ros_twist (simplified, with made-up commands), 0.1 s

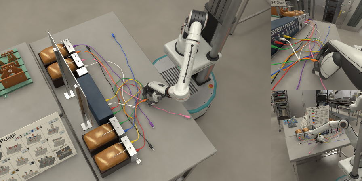R 576 265 26, 43 -4 -90, -10 -99 0, 0, tips 24 53 154, 26 79 156, 9 64 89, -14 61 79, -31 59 72. Base. Camera 1111 931 1583, -29 -42 -86, -86 51 4

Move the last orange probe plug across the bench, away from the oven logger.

twist: {linear: {x: -0.067, y: -0.024, z: -0.010}, angular: {x: -0.01, y: 0.01, z: -0.61}}
gripper: {position: 0.000}
thumb: {thumb_x: 0.000, thumb_y: 0.000, thumb_z: 0.000}
index: {index_x: 0.000, index_y: 0.000, index_z: 0.000}
middle: {middle_x: 0.000, middle_y: 0.000, middle_z: 0.000}
ring: {ring_x: 0.000, ring_y: 0.000, ring_z: 0.000}
little: {little_x: 0.000, little_y: 0.000, little_z: 0.000}
cmd_vel: {linear: {x: 0.000, y: 0.000}, angular: {z: 0.00}}
